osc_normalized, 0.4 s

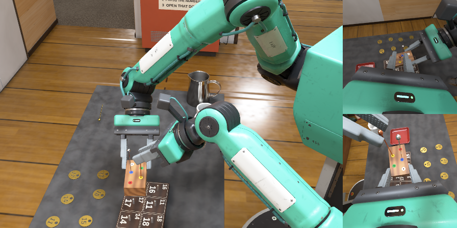R 540 -352 155, 51 49 -70, 69 -72 0, 49. L 564 -302 236, 36 -68 -64, -92 -37 -12, 20. Camera 966 166 830, -57 -54 -61, -69 72 1

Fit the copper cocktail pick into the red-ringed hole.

[0.000, 0.000, 0.000, 0.000, 0.000, 0.000, 0.28, -0.004, 0.001, -0.002, 0.000, 0.000, 0.000, 0.89]
